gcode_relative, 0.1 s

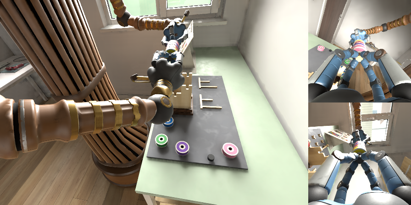R 431 -128 330, 6 100 3, 75 -6 66, 19, tips 0 -19 178, 20 0 178, 0 19 179, -19 -1 179. L 441 36 337, -5 -100 0, -23 1 97, 15, tips 0 17 179, 18 0 179, 0 -18 179, -17 0 179. Base. Camera 470 -690 602, -17 73 -66, 99 13 -11

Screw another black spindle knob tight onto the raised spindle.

T1 G91 G1 X0.0 Y0.0 Z0.0 A0.5 B9.6 C0.4 S4.2
T2 G91 G1 X-0.2 Y-0.2 Z0.9 A-0.4 B-8.7 C0.1 S0.2
